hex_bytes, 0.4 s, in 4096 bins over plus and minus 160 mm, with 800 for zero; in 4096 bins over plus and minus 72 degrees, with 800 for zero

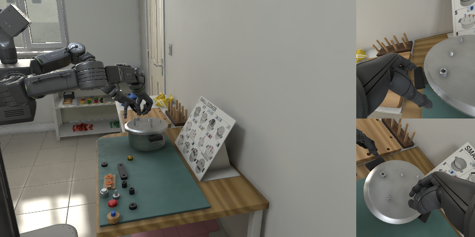R -175 428 1312, -28 96 0, 79 23 57, 4, tips 13 31 103, 20 48 104, 5 48 104, -8 34 55, -18 33 49. L -242 492 1464, 23 93 -28, -75 -2 -66, 79, tips 13 7 104, 17 -82 106, 3 -86 105, -11 -86 102, -23 -85 87. Base. Camera 624, 0 33 94, 100 0 0

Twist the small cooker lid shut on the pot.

8337B3ACB82981B851E107F077382B80C85781480984A81D80080081D80380080A7556C69017728A992D05E800800800800800800800800800800800800800800800800800800
